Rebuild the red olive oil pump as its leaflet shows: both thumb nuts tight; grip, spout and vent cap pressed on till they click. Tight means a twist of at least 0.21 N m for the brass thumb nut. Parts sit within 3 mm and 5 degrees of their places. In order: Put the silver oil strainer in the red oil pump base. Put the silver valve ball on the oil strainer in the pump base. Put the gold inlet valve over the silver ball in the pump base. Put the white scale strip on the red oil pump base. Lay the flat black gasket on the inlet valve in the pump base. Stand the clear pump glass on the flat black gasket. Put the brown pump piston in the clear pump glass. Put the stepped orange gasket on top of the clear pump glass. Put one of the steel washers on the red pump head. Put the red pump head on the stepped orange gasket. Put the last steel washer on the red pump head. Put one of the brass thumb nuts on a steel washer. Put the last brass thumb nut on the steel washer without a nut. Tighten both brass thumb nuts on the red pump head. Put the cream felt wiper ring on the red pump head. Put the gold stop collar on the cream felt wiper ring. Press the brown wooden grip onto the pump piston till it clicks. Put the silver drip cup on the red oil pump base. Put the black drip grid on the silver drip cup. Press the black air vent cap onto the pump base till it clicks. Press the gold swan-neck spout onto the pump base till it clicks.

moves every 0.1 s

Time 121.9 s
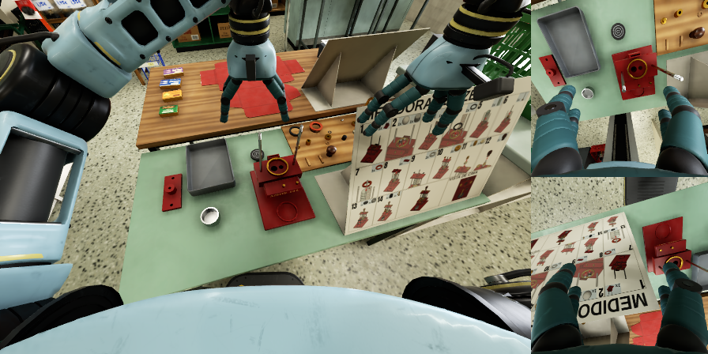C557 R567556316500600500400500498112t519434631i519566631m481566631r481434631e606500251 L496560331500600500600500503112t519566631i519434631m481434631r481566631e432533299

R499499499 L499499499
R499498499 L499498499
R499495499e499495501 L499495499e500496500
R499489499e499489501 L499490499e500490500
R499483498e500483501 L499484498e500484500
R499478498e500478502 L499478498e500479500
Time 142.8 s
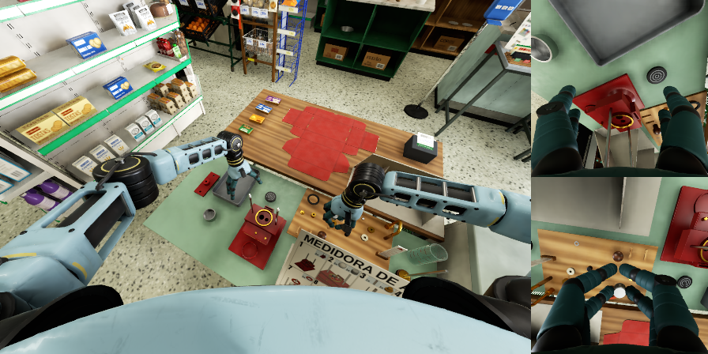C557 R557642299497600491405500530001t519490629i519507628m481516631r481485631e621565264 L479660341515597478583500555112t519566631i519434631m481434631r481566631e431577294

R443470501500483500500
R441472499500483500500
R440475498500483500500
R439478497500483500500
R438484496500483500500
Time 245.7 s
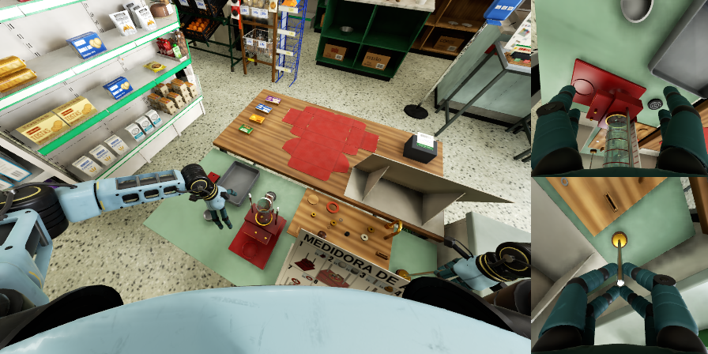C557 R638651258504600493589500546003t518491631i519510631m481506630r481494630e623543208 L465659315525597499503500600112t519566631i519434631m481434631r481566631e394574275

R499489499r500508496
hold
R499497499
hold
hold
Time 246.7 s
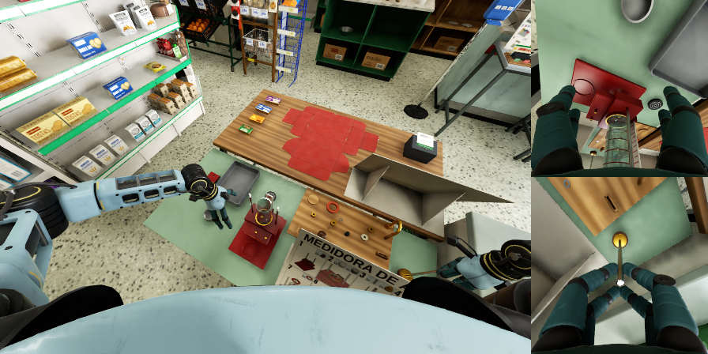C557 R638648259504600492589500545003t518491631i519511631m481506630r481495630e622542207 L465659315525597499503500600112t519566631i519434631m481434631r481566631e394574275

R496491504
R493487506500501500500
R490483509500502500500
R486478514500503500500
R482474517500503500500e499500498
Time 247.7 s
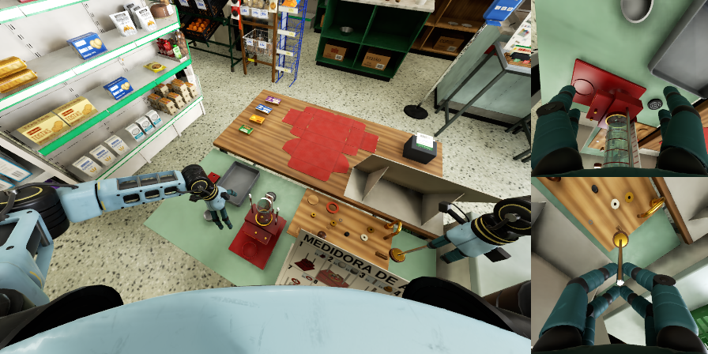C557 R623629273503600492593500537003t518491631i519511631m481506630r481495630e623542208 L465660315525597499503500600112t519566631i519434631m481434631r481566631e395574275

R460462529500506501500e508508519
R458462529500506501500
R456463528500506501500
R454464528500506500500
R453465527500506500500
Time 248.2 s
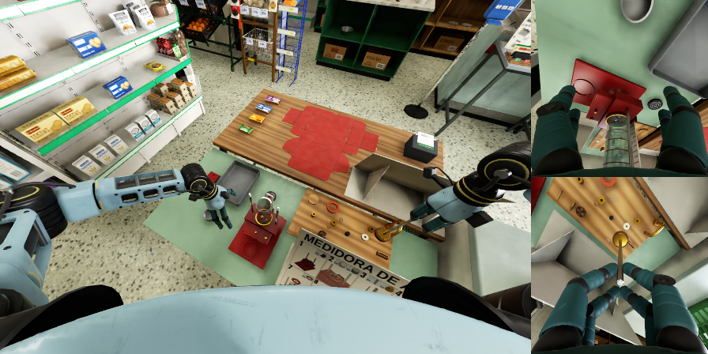C557 R602609288503600492596500527003t518491631i519511631m481506630r481495630e627544219 L465658315525597499504500600112t519566631i519434631m481434631r481566631e394574275

R452466525500506500500
R451467524500506501500
R450468523500506501500
R448470521500506501500e497503559
R446471519500506501500e492501560
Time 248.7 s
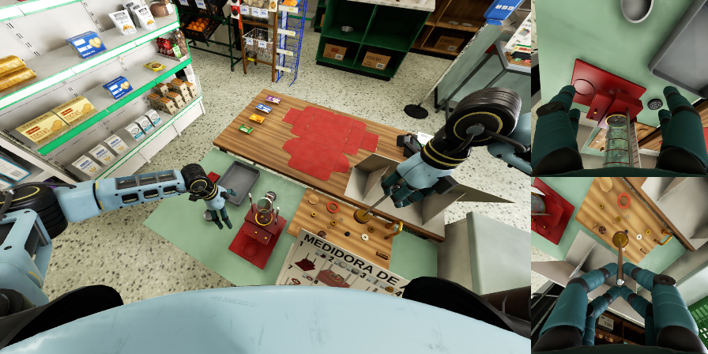C557 R582596298502600491598500519003t518491631i519511631m481506630r481495630e629548243 L465658315525597499503500600112t519566631i519434631m481434631r481566631e394574275

R445473516500506501500e487498561 Le502498502
R443475514501506500500e482498561
R442477512501506500500e477495559
R441479510500506501500e470492558
R440480509500506501500
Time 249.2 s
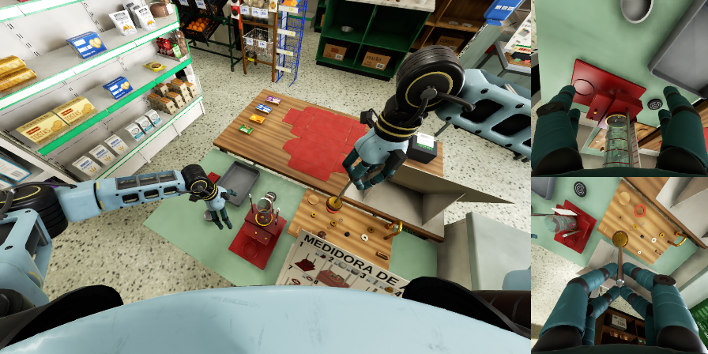C557 R557586304501600491600499510003t518491631i519511631m481506630r481495630e620546270 L465659315525597499504500600112t519566631i519434631m481434631r481566631e395574275

R439482508500506501500
R439484506500507501500
R439487505501507501500
R440489504501507501500
R442493503501506501500
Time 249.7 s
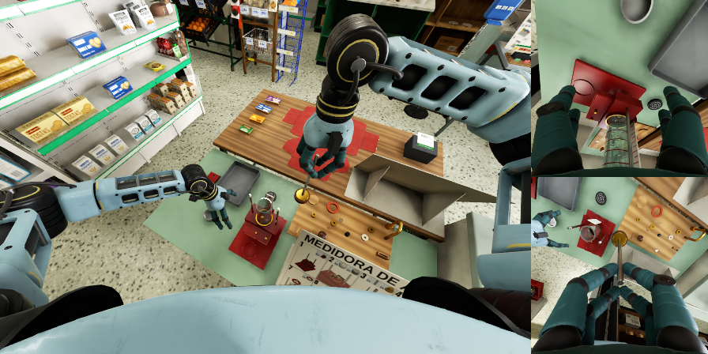C557 R527579308501600491600499499003t518491631i519511631m481506630r481495630e601542291 L465659315525597499503500600112t519566631i519434631m481434631r481566631e395574275

R444498502500506501500
R449504502500506501500
R454509501501506501500
R461514501501505501500
R468517500501504502500
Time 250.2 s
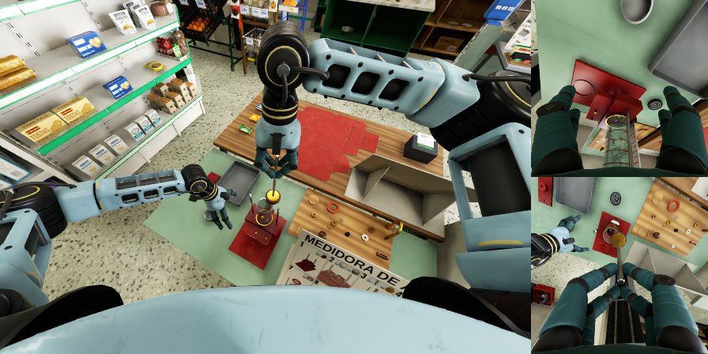C557 R506582308500600491600499490003t518491631i519511631m481506630r481495630e582541301 L465659315526597499503500600112t519566631i519434631m481434631r481566631e395574275

R476520500501504502500
R482520500
R489518499501502501500e490506503
R493516499e495503501
R497512499e497504501
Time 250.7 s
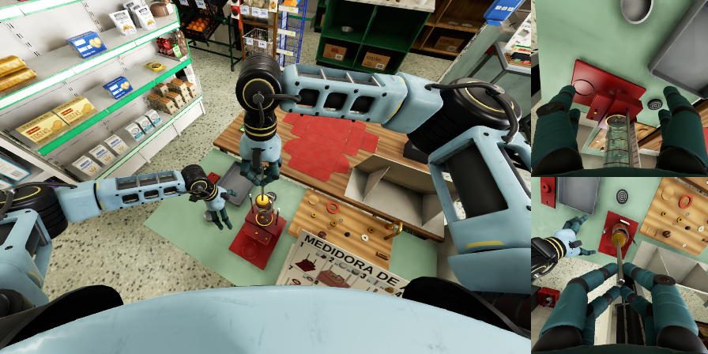C557 R499591308499600491599500487003t518491631i519511631m481506630r481495630e575543303 L465659315526597499504500600112t519566631i519434631m481434631r481566631e395573275

R499509499e500503500
R500504499e501501500
R501503499e501503500
Re501501500
hold
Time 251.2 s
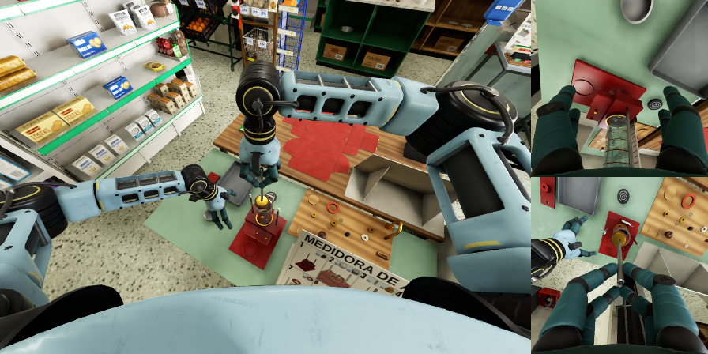C557 R498593309499600492599500487003t518491631i519511631m481506630r481495630e575545303 L465659315526597499503500600112t519566631i519434631m481434631r481566631e395574275

hold
hold
hold
hold
hold
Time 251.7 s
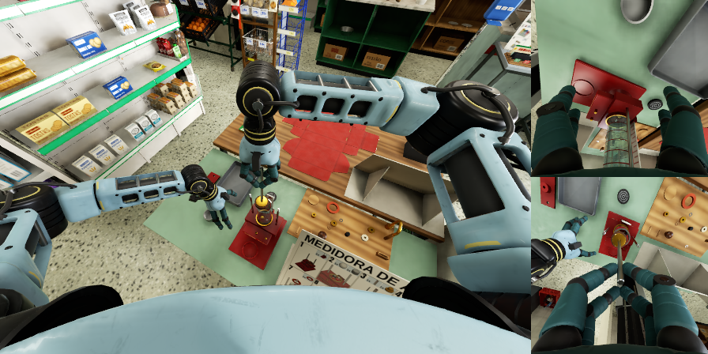C557 R498593309499600492599500487003t518491631i519511631m481506630r481495630e575545303 L465659315526597499503500600112t519566631i519434631m481434631r481566631e395574275

hold
hold
R503499498
hold
hold
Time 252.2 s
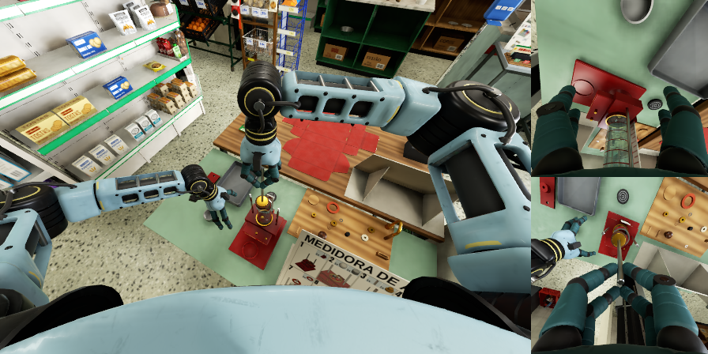C557 R499593308499600492599500487003t518491631i519511631m481506630r481495630e575545303 L465659315526597499504500600112t519566631i519434631m481434631r481566631e395574275

hold
hold
R503503498
R505507498
R505509498
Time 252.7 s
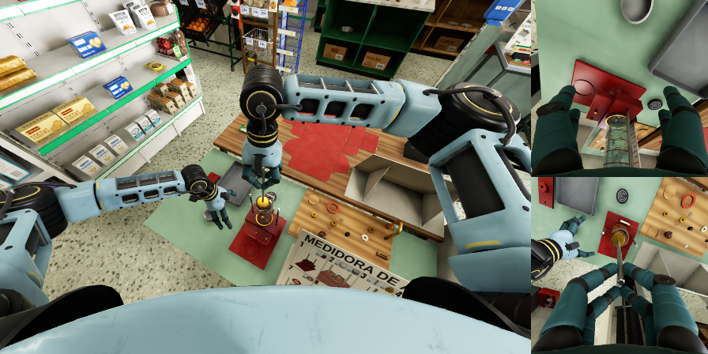C557 R500595308499600492599500487003t518491631i519511631m481506630r481495630e576545302 L465659315526597499503500600112t519566631i519434631m481434631r481566631e395574275

R503508498
R502505498
hold
hold
hold
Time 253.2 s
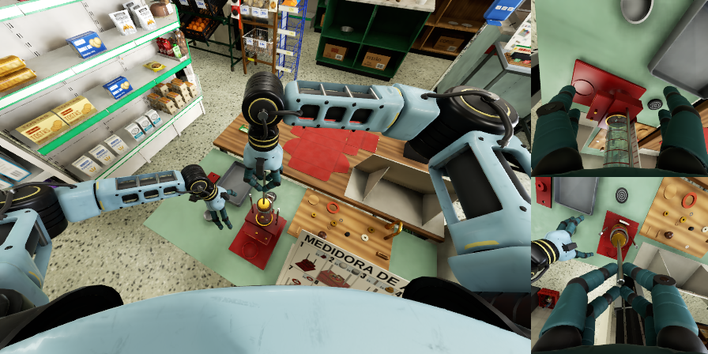C557 R500597308499600492599500487003t518491631i519511631m481506630r481495630e577547302 L465659315526597499503500600112t519566631i519434631m481434631r481566631e395574275

hold
hold
hold
R501501500
R501503501
